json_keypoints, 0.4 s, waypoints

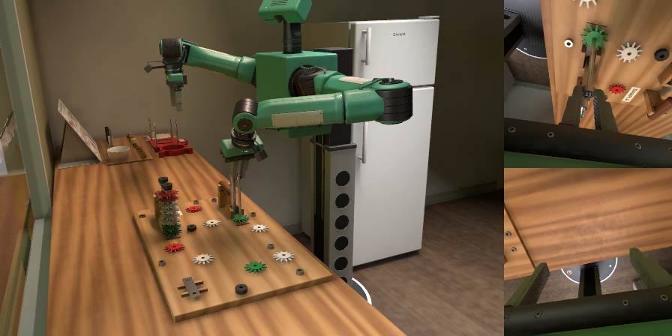R 494 -86 310, 0 0 -100, 0 -100 0, 110. L 411 409 173, 1 -45 -89, 100 6 -2, 17. Base. Camera 768 1620 580, -30 -91 -30, -94 33 -4
{"right": {"points": [493.7, -86.2, 430.0, 493.5, -21.4, 309.9, 493.5, -151.4, 310.2]}, "left": {"points": [409.6, 463.0, 280.3, 429.3, 410.2, 172.8, 392.6, 408.1, 173.4]}, "base": [0.0, 0.0, 0.000]}

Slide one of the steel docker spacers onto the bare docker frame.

{"right": {"points": [493.7, -86.1, 430.0, 493.5, -21.4, 309.8, 493.5, -151.4, 310.2]}, "left": {"points": [409.2, 462.7, 213.8, 420.6, 409.4, 106.4, 400.6, 408.3, 106.7]}}
